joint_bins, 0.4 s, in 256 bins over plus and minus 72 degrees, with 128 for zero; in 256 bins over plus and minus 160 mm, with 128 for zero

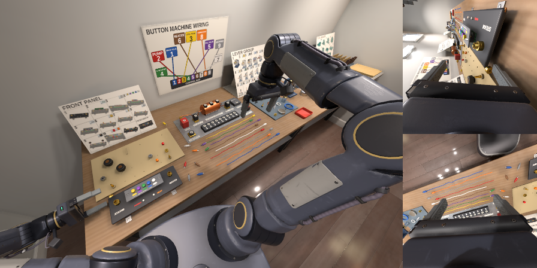R joints 25 2 19 82 -21 94 -8, 381 -365 356, 0 0 -100, 0 100 0, 110. L joints 67 40 9 102 39 78 -64, 344 342 75, 36 -89 -27, -10 25 -96, 110. Torso joints 493. Base. Camera 46 -22 704, 62 -20 -75, -31 -95 0

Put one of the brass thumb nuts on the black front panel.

128 128 128 128 128 128 128 255 100 100 120 143 107 90 158 119 128 128 128 128
